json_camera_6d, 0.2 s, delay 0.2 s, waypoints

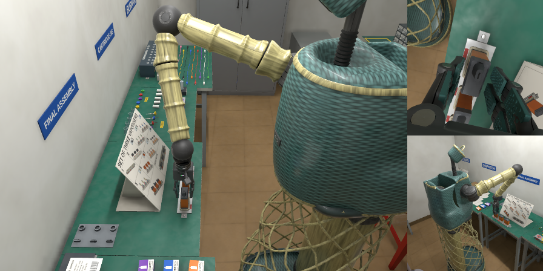R -82 236 1369, 0 80 60, -100 -1 1, 44. Base. Camera 1104, 0 -80 -60
{"arm": {"position": [-0.082, 0.236, 1.369], "rotation": [-0.009, 0.603, -0.798, -1.000, -0.008, 0.006], "gripper": 0.044}, "base": [0.000, 0.000, 0.000]}

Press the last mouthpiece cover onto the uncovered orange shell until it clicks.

{"arm": {"position": [-0.082, 0.230, 1.364], "rotation": [-0.009, 0.604, -0.797, -1.000, -0.006, 0.006], "gripper": 0.044}, "base": [0.000, 0.000, 0.000]}
